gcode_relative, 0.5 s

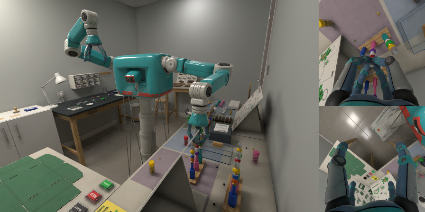R 349 -60 517, 0 0 -100, 0 100 0, 126, tips 0 -73 123, 72 0 123, 0 72 123, -72 0 123. L 377 560 160, 8 0 -100, -98 -17 -8, 8, tips 0 11 122, 10 0 122, 0 -10 123, -11 0 123. Base. Camera 935 734 496, -80 -52 -29, -53 85 -5

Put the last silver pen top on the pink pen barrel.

T2 G91 G1 X0.0 Y0.0 Z0.0 A0.0 B0.0 C0.0 S18.1
T2 M100 (thumb) 0.0 8.4 2.6
T2 M100 (index) 12.4 -1.5 5.0
T2 M100 (middle) -1.0 -12.8 4.2
T2 M100 (ring) -12.7 -1.5 4.0
